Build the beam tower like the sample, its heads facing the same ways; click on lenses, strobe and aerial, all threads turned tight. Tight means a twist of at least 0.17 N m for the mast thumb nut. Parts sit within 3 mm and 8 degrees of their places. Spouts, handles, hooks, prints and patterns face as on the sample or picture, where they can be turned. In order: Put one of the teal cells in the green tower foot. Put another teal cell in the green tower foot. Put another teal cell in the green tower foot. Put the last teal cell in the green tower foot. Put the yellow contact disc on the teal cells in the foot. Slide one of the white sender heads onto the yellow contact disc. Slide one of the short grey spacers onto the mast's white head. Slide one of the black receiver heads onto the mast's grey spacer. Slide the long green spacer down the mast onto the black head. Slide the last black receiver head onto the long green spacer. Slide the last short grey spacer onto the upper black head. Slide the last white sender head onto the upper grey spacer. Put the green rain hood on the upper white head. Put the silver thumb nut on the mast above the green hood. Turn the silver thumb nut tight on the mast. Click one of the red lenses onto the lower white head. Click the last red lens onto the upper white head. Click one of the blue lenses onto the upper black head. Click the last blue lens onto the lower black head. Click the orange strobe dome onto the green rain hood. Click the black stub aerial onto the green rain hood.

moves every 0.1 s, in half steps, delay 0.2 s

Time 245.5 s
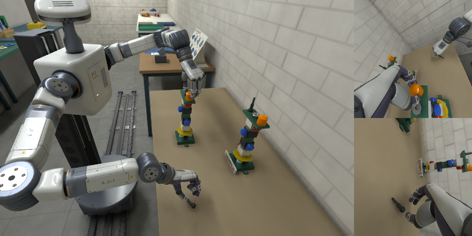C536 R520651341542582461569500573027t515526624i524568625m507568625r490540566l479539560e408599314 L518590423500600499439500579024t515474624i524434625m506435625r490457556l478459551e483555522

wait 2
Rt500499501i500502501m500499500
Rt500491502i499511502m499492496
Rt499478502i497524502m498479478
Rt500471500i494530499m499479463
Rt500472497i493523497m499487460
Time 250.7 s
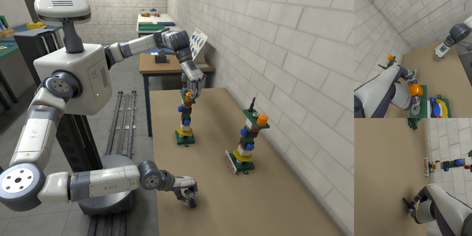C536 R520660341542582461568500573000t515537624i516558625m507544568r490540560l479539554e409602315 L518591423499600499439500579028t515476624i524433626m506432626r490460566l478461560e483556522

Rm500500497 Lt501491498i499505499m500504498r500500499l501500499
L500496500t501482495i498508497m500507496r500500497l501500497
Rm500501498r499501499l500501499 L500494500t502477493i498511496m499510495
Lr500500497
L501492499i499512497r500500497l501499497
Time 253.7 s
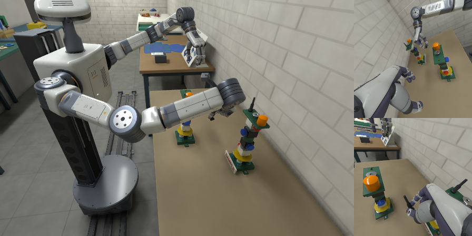C536 R541602406465590525562503578000t518537624i516559625m507545562r490543555l478542551e468584359 L525573484500600499439500579060t515491625i524416625m507416625r490460566l478461560e465558562

R479450583521500527500 L500498503
R469452582523498529500
R457460577524498527500
R439468571524498527500
R427480561524498527500t501510496i502489496e486560468
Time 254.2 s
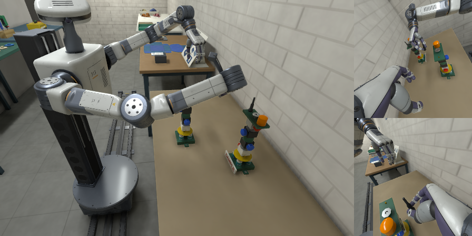C536 R535588428444572541561502580001t515536625i516558625m507545562r490543555l478542551e473580372 L525572488499600499439500579060t515491625i524416625m507416625r490460566l478461560e463559564

R421490550523498526500t501513496i502487496e481566464
R433506536517500523500t501515495i502485495
R459526522511500515500t502517494i503484494
R486532509506500508500t502515494i503485494
R499520501t501509497i502491497
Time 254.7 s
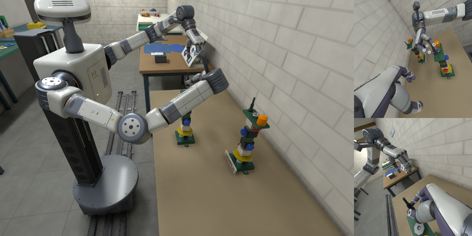C536 R517585442431551551559500580000t515536624i516558625m507545562r490543555l478542551e470595367 L524572487499600499439500579060t515491625i524416625m507416625r490460566l478461560e463559564

Ri501491497
hold
hold
hold
hold
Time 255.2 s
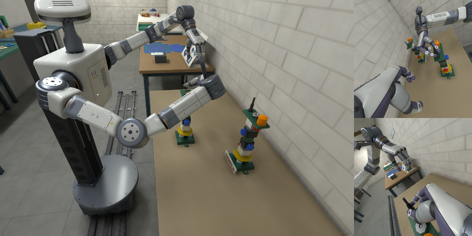C536 R516588443429548552559500580001t516536624i516558625m507545562r490543555l478542551e469599366 L524572488499600499439500579060t515491625i524416625m507416625r490460566l478461560e463559564

hold
R499504499500500497500
R500508497
R501512499499500499500
R501512499
R500512500
R500512500
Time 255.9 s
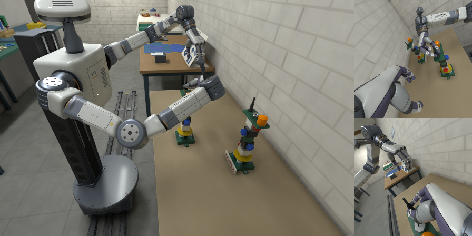C536 R516589443430549552559500580001t516536624i516558625m507545562r490543555l478542551e468600366 L525572488499600499439500579060t515491625i524416625m507416625r490460566l478461560e463559564

R500512500
R500510500
R500506500
Rt500509497
Rt500511496i502489496
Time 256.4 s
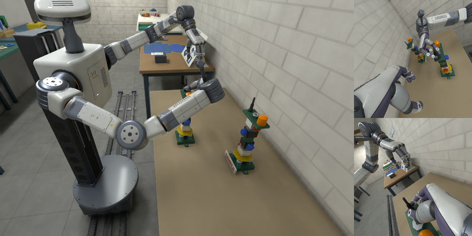C536 R516592443430550552559500581001t516536624i516558625m507545562r490543555l478542551e468601366 L524572488499600499439500579060t515491625i524416625m507416625r490460566l478461560e463559564

Rt500514495i502487495
Rt500516494i502485494
R500506500t501522491i504478490
R501510499t502526489i505475488
R503518500497500500500
R503526500494500500500
R504534498t500526489
R506540500493500502500t501526489
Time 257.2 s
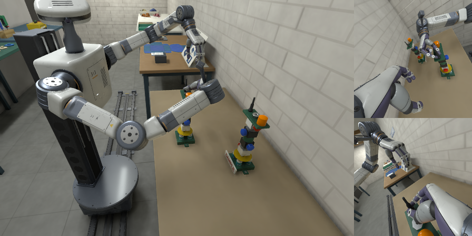C536 R516593443430550552559500580000t517537624i516557625m507545562r490543555l478542551e468602366 L524572488499600499439500579060t515491625i524416625m507416625r490460566l478461560e463559564

R506542500
hold
R501532501496500502500t498514495i501488495
R499518501t499500500i500501500
R497508500499500501500t498498500i499503500
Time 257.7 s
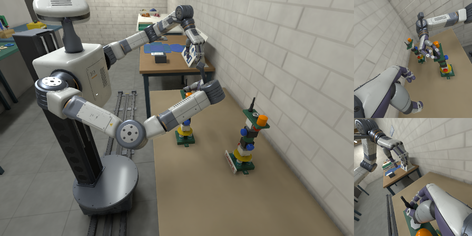C536 R517594442430550551559500580000t521536624i517556624m507545562r490543555l478542551e468601366 L524572488500600499439500579060t515491625i524416625m507416625r490460566l478461560e463559564

R496500502501500501500t498496500i500504501
R496496502t497493500i499508501m500500502r500499502l500499501
R497492500t495492500i498510501m500497504r500498506l501497503
R500490500t495505500i498503501m500499512r500498510l501497509
R500492500t497506500i499501500
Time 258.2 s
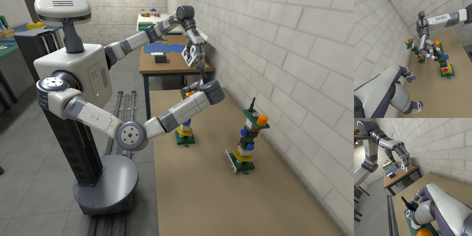C536 R516593443430549552559500580007t520531624i517561625m507545563r490543556l478542551e468602366 L525572488499600499439500579060t515491625i524416625m507416625r490460566l478461560e463559564

Ri499500500
Rt500506500i500501500
R500500500i500501500
Rt500501500i501498500
Rt501509496i502488497m500500498r500500499l500501499
Rt502519492i503479493m500500497r500500497l501500497
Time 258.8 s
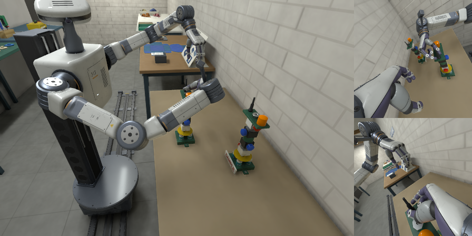C536 R516592443430549552559500580005t515535625i515566626m507544574r490541566l479539560e468602366 L525572487499600499439500579060t515491625i524416625m507416625r490460566l478461560e463559564

R501498501t503526488i504476490m500500497l501500497
R501496501m500500497r500500497l501500497
R501494501t503525489m500500497r500500497l501500497
Rm500500497
Ri501480491m500500497r500500497l500500498
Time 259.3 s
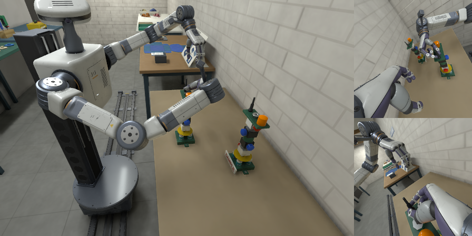C536 R516592442430549551559501580000t515538624i518558624m507544571r490541563l479539556e468602366 L525572487499600499439500579060t515491625i524416625m507416625r490460566l478461560e463559564

Rm500500497l500500498
Rm500500497r500501497
Rt503523490i502481492m500500497l500501498
R500494503t503522490i502482492m500500497r500501498
R500488503t503521491i501483493
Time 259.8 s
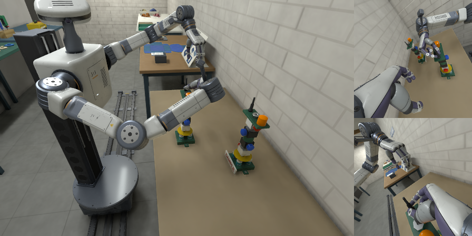C536 R516591442430549551559500580000t515538624i517559624m507544566r490541559l479539553e468601366 L525572487499600499439500579060t515491625i524416625m507416625r490460566l478461560e463559564

R500484503t503520492m500501498r499501499l500501499
R500486500r499501499
Rt503519492i503483493
hold
Rt503519493i503484494r500501499l500501500
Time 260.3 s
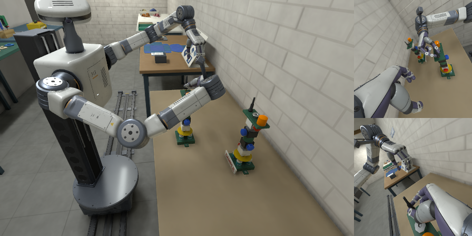C536 R516589443430549551559500580000t515538623i516559624m507545563r490542557l478541551e469600366 L525572488499600499439500579060t515491625i524416625m507416625r490460566l478461560e463559564

Rt503518493
hold
hold
R500504497501500499500
R500508497504500498500
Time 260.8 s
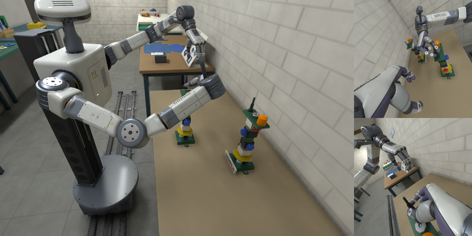C536 R516588443430549552559500580000t515539624i516559624m507545563r490543556l478542551e469600366 L525572488499600499439500579060t515491625i524416625m507416625r490460566l478461560e463559564

R500510497
R499510499
R499510499e498500493
R500512500
R500510500
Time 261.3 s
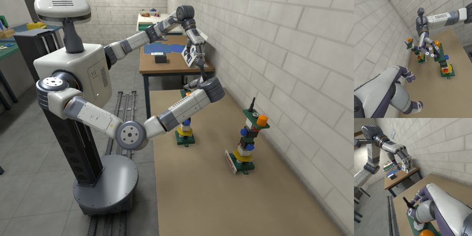C536 R516590442430549553559498580000t515539624i517559624m507545563r490543556l478542551e468601366 L525572488499600499439500579060t515491625i524416625m507416625r490460566l478461560e463559564

R500510500
R500506500
hold
hold
R501508501t503520492i503481492
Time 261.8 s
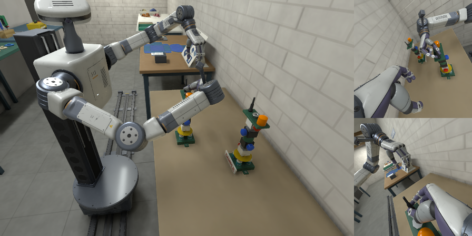C536 R516592442430549553559498580000t516539624i517559624m507545563r490543556l478542551e468602365 L524572488499600499439500579060t515491625i524416625m507416625r490460566l478461560e463559564

R503516500497500500500t503522491i503479491
R503524500t502523490i503478490
R503532500494500500500t501523490
R506542500493500502500
R506544500493498502500t499524489i504479491
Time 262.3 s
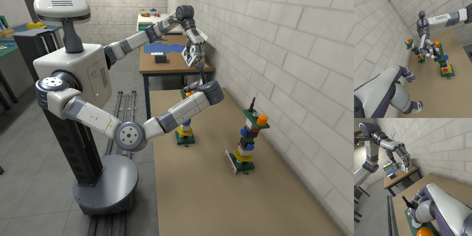C536 R516593442431549553560498580000t519539624i516559624m507545563r490543556l478542551e468602365 L524572488499600499439500579060t515491625i524416625m507416625r490460566l478461560e463559564

R504544501
R501540501t497519493i502484494
R500526503495500503500t498506498i500495498
R499510501497500503500t499499500i499501500
R496500502499500501500t499497500i499503500
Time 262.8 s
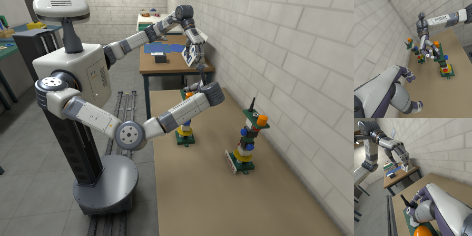C536 R517594442431550552559498581000t523539624i517558624m507545563r490543556l478542551e468602366 L524572487500600499439500579060t515491625i524416625m507416625r490460566l478461560e463559564

R495494503500500500500t498496500i499505501
R496490502t499497500
R497488500t493503501i499506502m499498512r500497510l501497509
R499490501t493503501i499504501
Rt495504500
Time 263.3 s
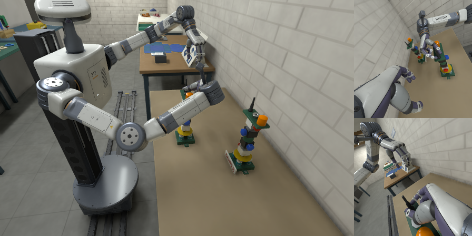C536 R516593442430549552559498581005t522534624i516563624m507545563r490543556l478542551e468603365 L525572488499600499439500579060t515491625i524416625m507416625r490460566l478461560e463559564

Rt498506500i499501500m500501503
R500500500t500510497i501491498m500501500r500501500l500500499
Rt501519492i502481494m500500497r500500497l500500497
Rt503526487i504474490l501500497
Ri504479492m500500497r500500497l501501497
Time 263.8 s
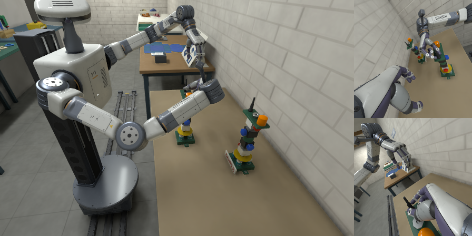C536 R516592442430549552559498581000t516539625i516563625m506543574r490540565l479539559e468602365 L524572487499600499439500579060t515491625i524416625m507416625r490460566l478461560e463559564

Rt503525488m500500497r500500497l501501497
R501498501501500501500m500500497
R501494501i500479491m500500497r500500497l500500498
R500492503m500500497r500501497l500500498
hold
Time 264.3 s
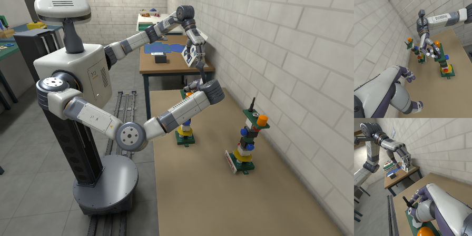C536 R516592442430549552559499581000t517540624i520561625m506543569r490540561l479540555e468602365 L525572487499600499439500579060t515491625i524416625m507416625r490460566l478461560e463559564

Rm500500497r500501498l500501498
hold
hold
R501504501t504523490i503481493m500501498r500501499l500501499
R501510501t504522490i503482493
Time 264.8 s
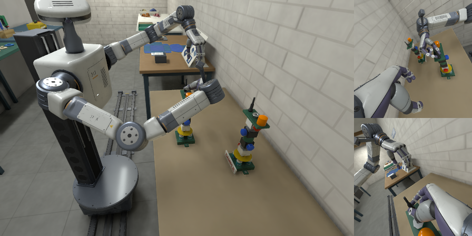C536 R516592442430549552559498581000t515540624i516560624m506543565r490541558l478541552e468602365 L525572487499600499439500579060t515491625i524416625m507416625r490460566l478461560e463559564

R501512501t503521491i503483493
R501514501t502516494i502487496
R501510501t500506498i501495499
R501506501t499499500i500501500m500500501
R501504501t499497500i500503500
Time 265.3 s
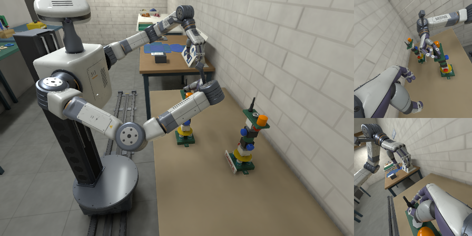C536 R516592442430549553559497581000t517540624i516561624m506544563r490542557l478541551e468603365 L524572487499600499439500579060t515491625i524416625m507416625r490460566l478461560e463559564

Rt499496500i500504500
hold
R501498499i499500500
R514488491499500499500t499494500i499498500m500499504r500499502l500499503
R525480482497502497500i499499500m500500503r500498506
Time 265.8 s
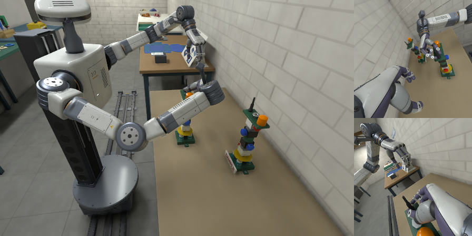C536 R516593442430549552559498581005t516535624i516565625m506544564r490542557l478541551e468603365 L525572488499600499439500579060t515491625i524416625m507416625r490460566l478461560e463559564

R525478482488504486500i500500501m500500507r500499506l501498506
R518482486479504476500m500500506
R509482490474504472500t500499500r500500502l500500503e500456482
R502480491473506470500m500500503r500500502l500500502
R497478492473506470500m500500502r500500502l500500502
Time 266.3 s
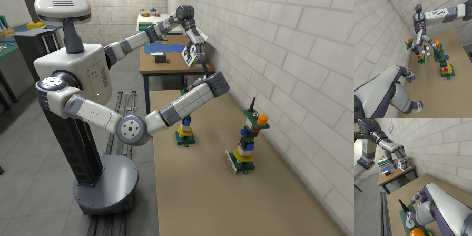C536 R521589438437562548561500580010t515530624i515565626m506543571r490541563l479539557e469596366 L525572487499600499439500579060t515491625i524416625m507416625r490460566l478461560e463559564

R494478492474506469500m500500502r500500502
R490478493474506469500
R488478495473506470500t500494500i500506500
R487478496473506470500t500493500i500507500
R487478496473506470500
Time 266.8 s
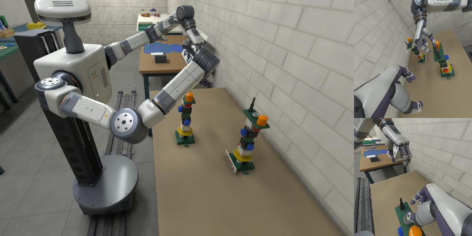C536 R520584436460586533565501576010t515529624i515565626m506543574r490540565l479539559e468586360 L525572487499600499439500579060t515491625i524416625m507416625r490460566l478461560e463559564

R484480497473506470500
R484482497473506470500
R483486495473504470500
R484492497474504472500
R490510499482504478500
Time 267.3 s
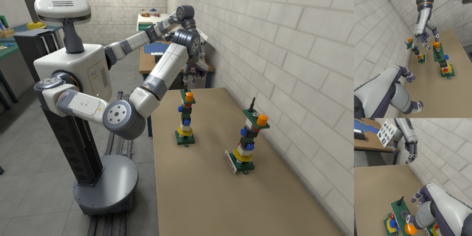C536 R518580434486598511570501572020t515523624i515571626m506543574r490540566l479539559e467577356 L525572488499600499439500579060t515491625i524416625m507416625r490460566l478461560e463559564

R497522500489502488500e494498489
R500522500496500496500
R500508500499500499500
hold
hold
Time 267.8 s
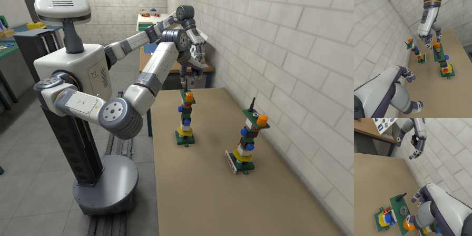C536 R517582433500600500571500570020t515522624i515571626m506543574r490540566l479539559e465574353 L525572487499600499439500579060t515491625i524416625m507416625r490460566l478461560e463559564

Rt500498501i500502501m500500501
Rt500491502i501510502m499501512
Rt500480501i503521501m498513533
Rt500472499i507528498m498539546
Rt500474497i506523497m500559537
Ri505514497m502546518
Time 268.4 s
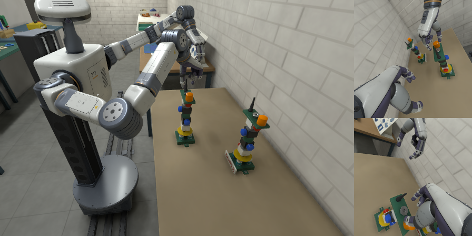C536 R516582433500600500571500570035t515514626i516582628m506544588r490540566l479539559e465574353 L525572488499600499439500579060t515491625i524416625m507416625r490460566l478461560e463559564

Rm502528503
Rm501511500
hold
Rm500502500
Rt500506501i500496501m500497499
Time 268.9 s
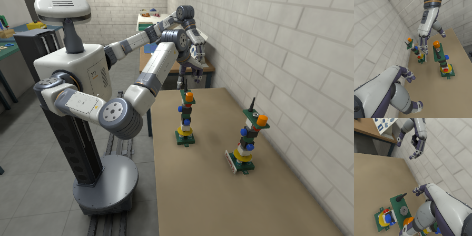C536 R516582433500600500571500570096t515488623i523605624m506604625r490540566l479539559e465574353 L525572488499600499439500579060t515491625i524416625m507416625r490460566l478461560e463559564

R500506500t500517501i500484501m500488499
R500510500t500516501m500488500
R499512499t500513500i500487500m500487500
R500510500t500513500i500488500m500487500
R500508500t500515500i500487500m500488500
R500508500t500514500i500488500m500488500
